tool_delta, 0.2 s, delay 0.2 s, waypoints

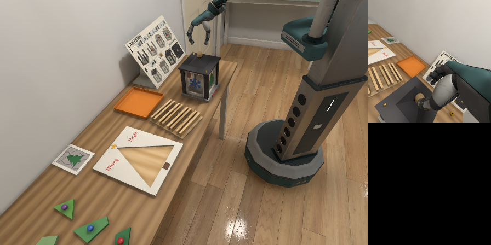R 30 464 932, -7 97 -23, -97 -1 25, 51, tips 15 14 124, 21 80 125, 4 80 125. Base. Camera 1567, -7 74 67, 100 9 0

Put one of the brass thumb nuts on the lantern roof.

R500500500500500500513t500478499i494522500m501466463 B500500499
